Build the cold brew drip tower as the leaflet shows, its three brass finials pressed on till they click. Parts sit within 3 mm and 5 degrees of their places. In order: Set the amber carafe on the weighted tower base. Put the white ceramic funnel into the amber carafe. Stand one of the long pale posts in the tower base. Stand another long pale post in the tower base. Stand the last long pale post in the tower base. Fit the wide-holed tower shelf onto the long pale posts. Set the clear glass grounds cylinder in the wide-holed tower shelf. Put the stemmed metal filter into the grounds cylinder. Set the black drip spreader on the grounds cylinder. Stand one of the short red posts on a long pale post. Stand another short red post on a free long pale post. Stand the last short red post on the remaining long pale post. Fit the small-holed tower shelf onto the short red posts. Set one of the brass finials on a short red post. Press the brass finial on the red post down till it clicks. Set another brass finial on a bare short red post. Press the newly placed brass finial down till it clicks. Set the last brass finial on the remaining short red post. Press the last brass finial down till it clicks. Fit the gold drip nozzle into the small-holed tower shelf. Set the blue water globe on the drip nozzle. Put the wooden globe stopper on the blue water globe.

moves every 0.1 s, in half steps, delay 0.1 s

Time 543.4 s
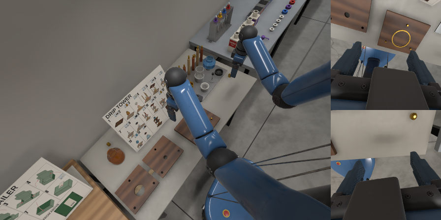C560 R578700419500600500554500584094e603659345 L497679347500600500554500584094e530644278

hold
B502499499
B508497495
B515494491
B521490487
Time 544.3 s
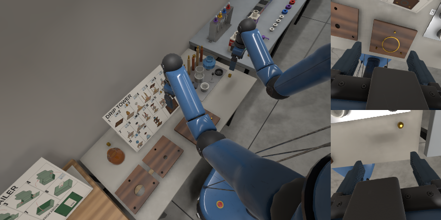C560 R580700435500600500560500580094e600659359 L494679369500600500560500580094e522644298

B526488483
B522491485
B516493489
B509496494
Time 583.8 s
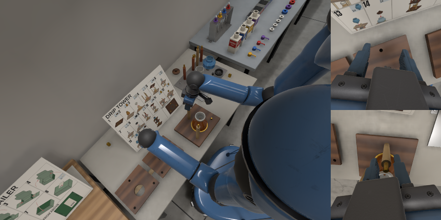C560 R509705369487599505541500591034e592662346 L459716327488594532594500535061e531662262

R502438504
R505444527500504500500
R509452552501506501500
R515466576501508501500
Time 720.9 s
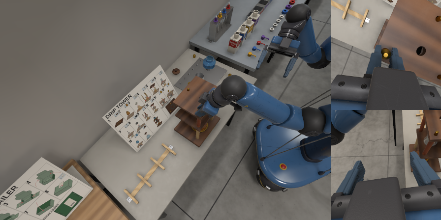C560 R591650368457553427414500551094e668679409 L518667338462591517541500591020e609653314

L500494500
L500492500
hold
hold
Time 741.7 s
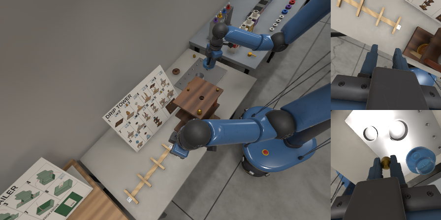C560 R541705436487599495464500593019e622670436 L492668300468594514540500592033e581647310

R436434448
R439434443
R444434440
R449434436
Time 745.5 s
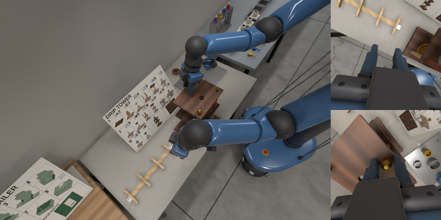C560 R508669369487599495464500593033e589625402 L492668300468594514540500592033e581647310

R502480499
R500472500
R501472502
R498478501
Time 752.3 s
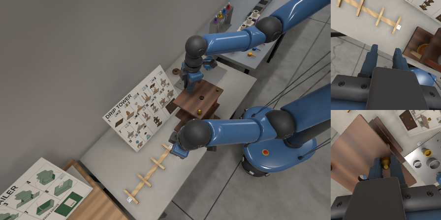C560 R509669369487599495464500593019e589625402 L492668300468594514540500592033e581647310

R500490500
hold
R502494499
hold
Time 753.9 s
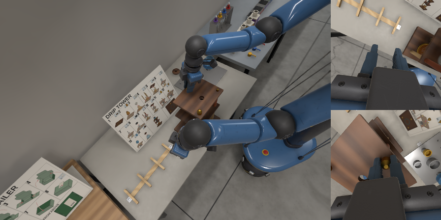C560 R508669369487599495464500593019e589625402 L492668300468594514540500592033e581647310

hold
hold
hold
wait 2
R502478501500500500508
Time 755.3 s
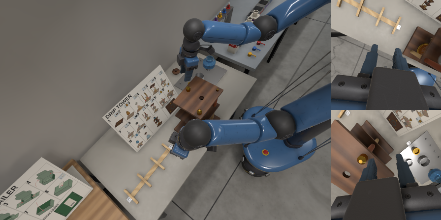C560 R506663386484599495470500595041e588630411 L492668300468594514540500592033e581647310

R495542595499516504500
R497544595499516504500
R502546596500516506500
R504548597500516506500
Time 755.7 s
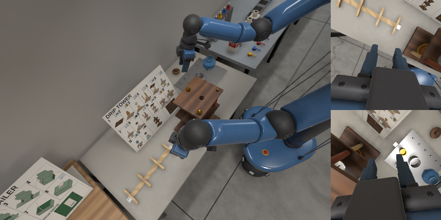C560 R504672407480598496481500598041e591640422 L492668300468594514540500592033e581647310

R504548595500518506500
R507550594500518506500
R511552593500518506500
R511550593500518506500
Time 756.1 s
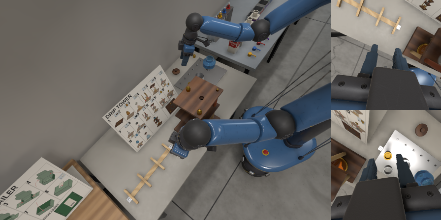C560 R505683429475597499495500600041e597649432 L492668300468594514540500592033e581647310

R513550592500520506500
R515552592500520508500
R518554593502518508500
R521554590502518506500
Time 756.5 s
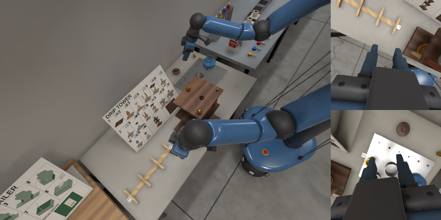C560 R508695449470595502509501600041e604656441 L492668300468594514540500592033e581647310

R523554589502518506500
R525554589502516506500
R526556586502516506500
R530558585502516506500
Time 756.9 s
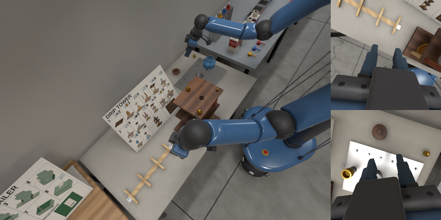C560 R513707469467594508522500597041e610661447 L492668300468594514540500592033e581647310

R532558584502516506500
R533560582504514505500
R534560578504512505500
R533564569501512504500
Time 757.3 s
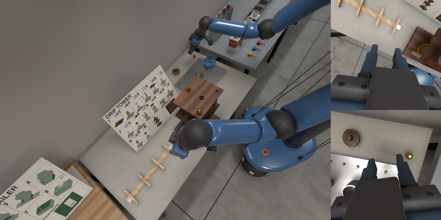C560 R520721488464592513534500594041e616664453 L492668300468594514540500592033e581647310

R531564560501510504500
R520552538502506501500
R512540517502504499500
R504520505
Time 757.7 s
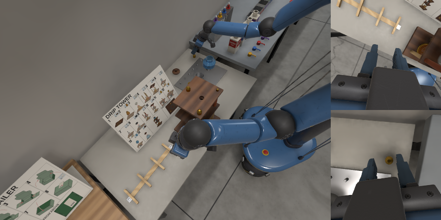C560 R526734501463591516540500592041e619665457 L492668300468594514540500592033e581647310

hold
hold
hold
R501516498
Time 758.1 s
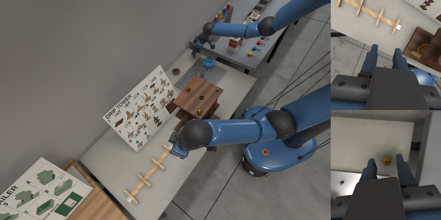C560 R526737501463591517541500591041e618665458 L492668300468594514540500592033e581647310

R501534496
R499538498
R500532500
R500518500
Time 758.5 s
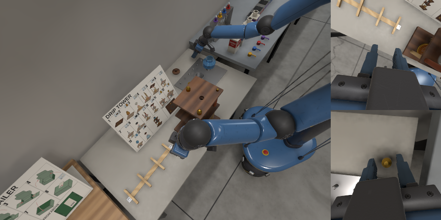C560 R526745501463591517541500591041e616662459 L492668300468594514540500592033e581647310

hold
hold
hold
R500500500500500500460
hold
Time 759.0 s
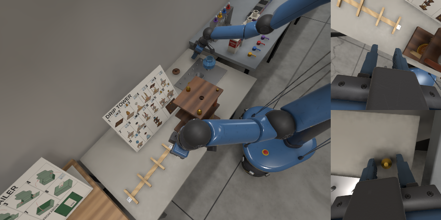C560 R526745501463591517541500591041e615662459 L492668300468594514540500592033e581647310

hold
hold
hold
hold
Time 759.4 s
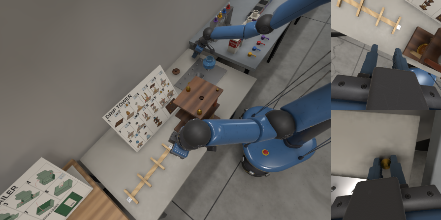C560 R526746501463591517541500591020e615662459 L492668300468594514540500592033e581647310

R502498499
R500490500
R500484500
R502488499
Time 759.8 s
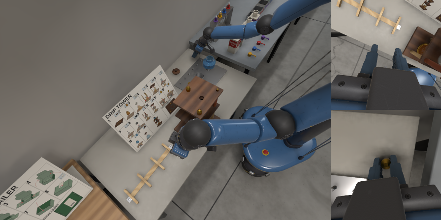C560 R526744501463591517541500591020e616663459 L492668300468594514540500592033e581647310

hold
R500498500
hold
R500496500 L500498500
R500488500e502492499 L500488500e500490500
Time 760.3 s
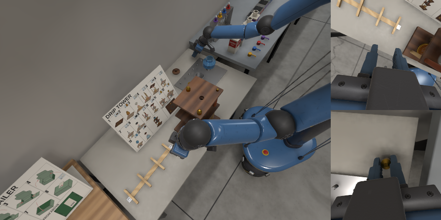C560 R526743501463591517541500591020e616663459 L492668300468594514540500592033e581647310

R502474499e502474499 L502472499e500474500
R502460499e502462499 L502460499e500462500
R502458499e502460499 L502458499e500460500
R500466500e499462502 L502466499e502464499
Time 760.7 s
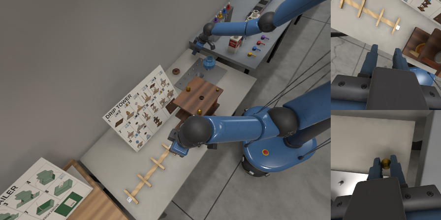C560 R527737501463591517541500591020e617659458 L492661300468594514540500592033e580642310

R500480500e499476502 L500482500e502480499
hold
hold
hold
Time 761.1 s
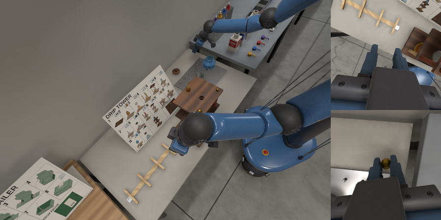C560 R527733501463591517541500591020e617653458 L492658300469594514540500592033e581637310

hold
R502488480501498502500
R504474459501496502500 L502498499
R508460435500492500500
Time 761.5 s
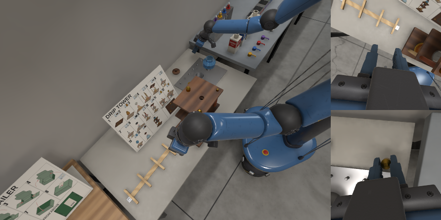C560 R527732498463591517540500592020e618655457 L492658300468594514540500592033e581637310

R509448418498490501500
R510444409500488500500
R510442409500486500500
R508442410498486501500
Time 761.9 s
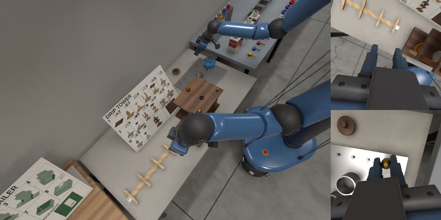C560 R529720480461591514532500595019e627662448 L492658300468594514540500592033e581637310

R508444410498484499500
R508444410499482498500
R508444410500482500500
R510444407500482500500
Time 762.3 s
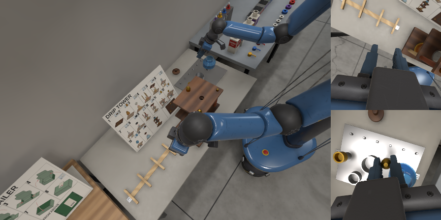C560 R531706457460591508519500598019e633665440 L492658300469594514540500592033e581637310

R510442407500482500500
R508442410500482500500
R508444410498482499500
R508444408498480499500
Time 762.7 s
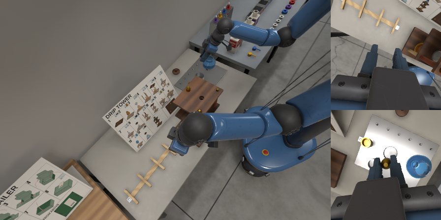C560 R533694437459591502506500600019e633666435 L492658300468594514540500592033e581637310

R508444408500480500500
R510444409500482500500
R510444409500482500500
R510444407500482500500
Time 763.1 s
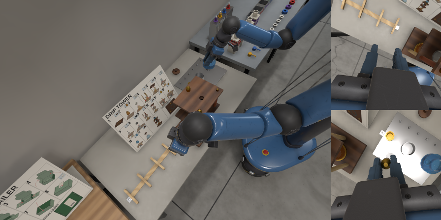C560 R535683419459591497493500600019e631665431 L492658300468594514540500592033e581637310

R510446407498482501500
R510446407498482501500
R510446407499484498500
R510448407499484498500
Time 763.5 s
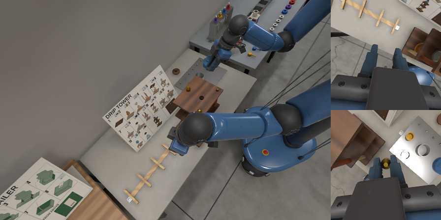C560 R537669396460591491478500598019e624660421 L492658300468594514540500592033e581637310

R511452405500484500500
R511454405498486501500
R511458407498488501500
R509474420500490500500
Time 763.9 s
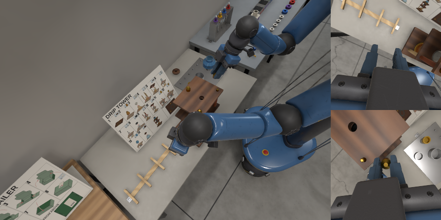C560 R540659375461591486468501595019e619655411 L492658300468594514540500592033e581637310

R508490435500494500500
R505510461
R502522485498498501500
R502518499
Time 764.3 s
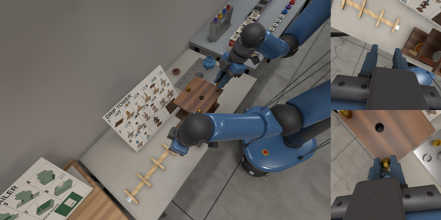C560 R541660365462591486465500594019e618653407 L492658300468594514540500592033e581637310

R501504502
hold
hold
R500510500
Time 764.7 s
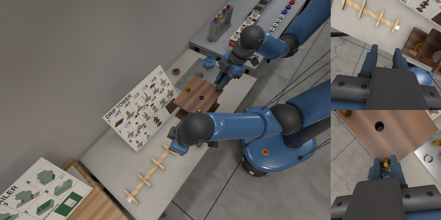C560 R541661365462591485465501594019e620654407 L492658300468594514540500592033e581637310

R500518500
R500520500
R500518500
R500516500
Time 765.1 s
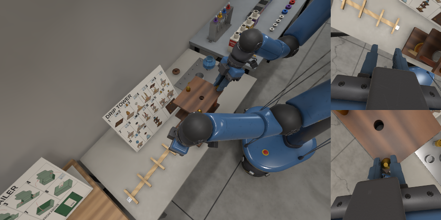C560 R540665365462591485465501594019e621655408 L492658300468594514540500592033e581637310

R500514500
R500508500
hold
hold
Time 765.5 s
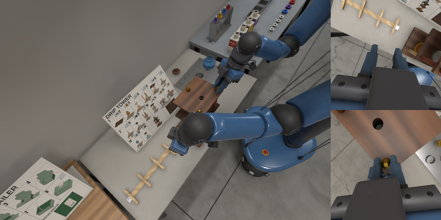C560 R540667365462591485465501594019e622656409 L492658300468594514540500592033e581637310

hold
R500502500502500499514
hold
hold
hold
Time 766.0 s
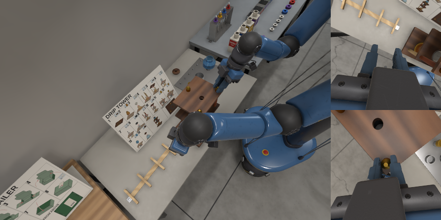C560 R540667365462591485465500594020e622656408 L492658300468594514540500592033e581637310

hold
hold
R502494501
R502484501
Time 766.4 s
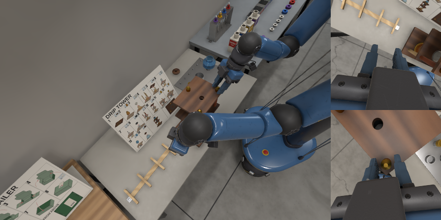C560 R540668365462591485465500594033e622656408 L492658300469594514540500592033e581637310

R500474500
R500472500
R498478501
R494486502
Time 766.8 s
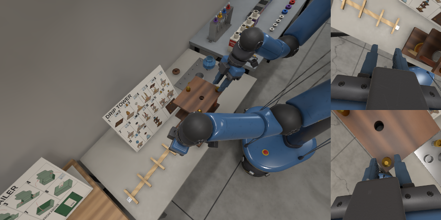C560 R540663365462591485465500594033e620654407 L492658300468594514540500592033e581637310

R494492502
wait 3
R500500500500500500467
hold
hold
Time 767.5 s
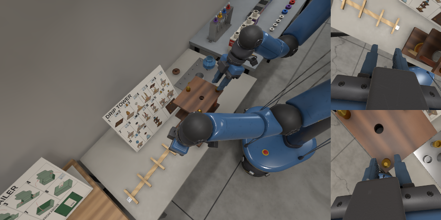C560 R539661366462591485465500594033e619653407 L492658300468594514540500592033e581637310

hold
hold
hold
hold
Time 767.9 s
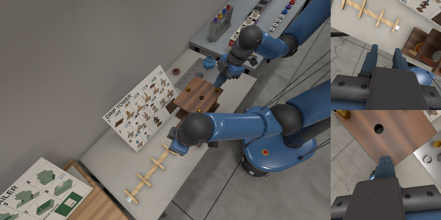C560 R539661366462591485465500594000e619653407 L492658300468594514540500592033e581637310

hold
R500502500
R500506500
R502508501
R502508501
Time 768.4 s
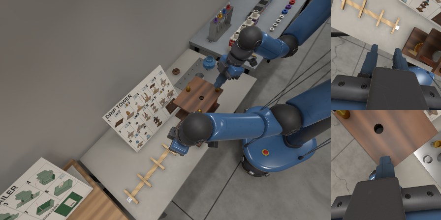C560 R539663366462591485465500594000e619654407 L492658300468594514540500592033e581637310

R500506500
hold
hold
hold
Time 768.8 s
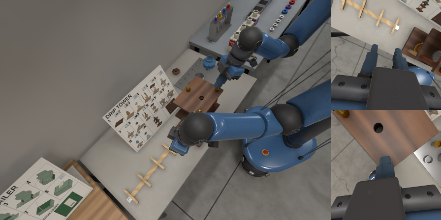C560 R540663366462591485465500594000e619654407 L492658300468594514540500592033e581637310

R498508501
R498512501
R500516500
R500520500
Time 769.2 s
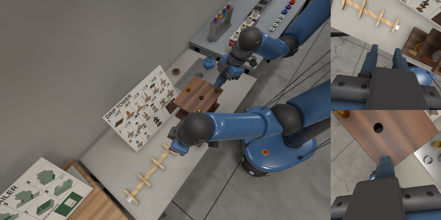C560 R539663366461591485465500594000e619654407 L492658300468594514540500592033e581637310

R498524499
R496526499
R496532501
R496534501
